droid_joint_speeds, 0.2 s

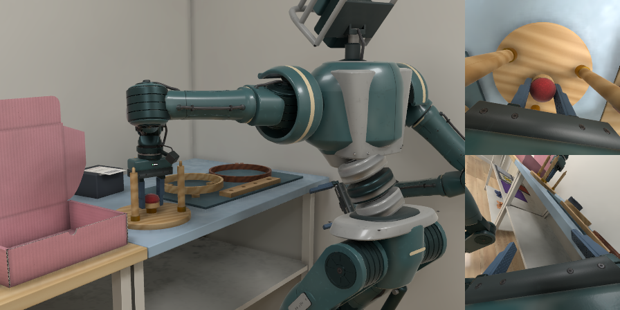R joints -45 24 3 121 -73 52 -152, 238 -128 766, 44 88 -19, 62 -14 77, 110. L joints 107 78 -121 114 -93 75 -146, 380 380 843, 1 1 -100, 3 100 1, 44. Torso joints 339. Base. Camera -899 1139 1240, 76 -62 -18, -63 -78 0

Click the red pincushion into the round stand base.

[0.00, 0.00, 0.00, 0.00, 0.00, 0.00, 0.00, 0.00, 0.00, -0.02, 0.00, 0.00, -0.01, 0.02, 0.02, 0.48, 0.000, 0.000, 0.000, 0.00]
